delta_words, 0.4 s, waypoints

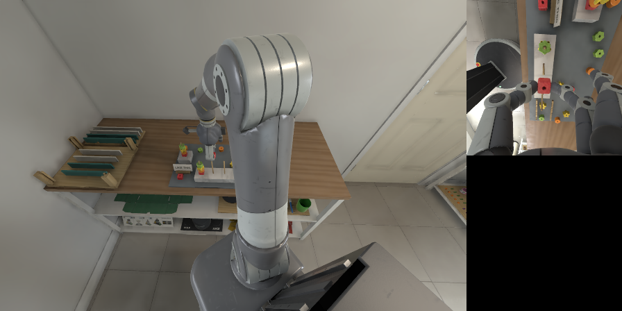R -95 591 528, 0 100 0, 3 0 100, 21, tips 0 -23 175, 30 95 176, 0 21 178, -30 96 176. Base. Head -33 49. Camera 789, 0 75 66, 100 0 0

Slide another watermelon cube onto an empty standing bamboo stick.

R left 8 down 70 near 1 close 15t500507497i500499500m500490496r500500500 B500500500 E500500
